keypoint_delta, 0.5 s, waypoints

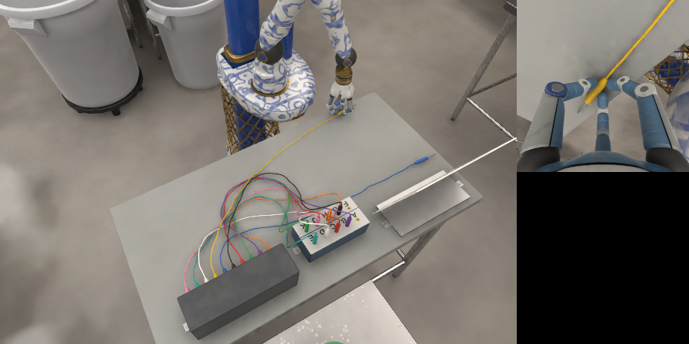R 291 1113 1046, 5 100 -8, -63 10 77, 17, tips 0 -18 145, 13 8 144, -14 8 144. Base. Camera 2007, -3 83 56, 100 4 0

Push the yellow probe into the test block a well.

R500500500504500496496501505t500496502i505503502m502499502 B500500500
